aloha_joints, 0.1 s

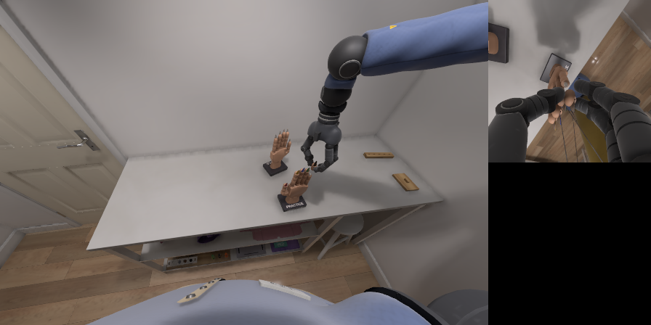R joints 124 45 -122 127 -75 23 -53, 563 -261 1131, -17 -5 -98, -76 -63 17, 12, tips 0 -18 176, 15 16 178, -15 17 178. Torso joints 794. Base. Camera 135 -2 1608, 67 3 -75, 4 -100 0
[2.160, 0.781, -2.137, 2.222, -1.317, 0.402, -0.923, 0.08, 0.000, -0.018, 0.176, 0.015, 0.016, 0.178, -0.015, 0.017, 0.178, 0.794, 0.000, 0.000, 0.000]

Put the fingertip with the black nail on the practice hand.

[2.153, 0.780, -2.139, 2.223, -1.312, 0.394, -0.930, 0.07, 0.000, -0.017, 0.176, 0.015, 0.016, 0.178, -0.015, 0.016, 0.177, 0.794, 0.000, 0.000, 0.001]
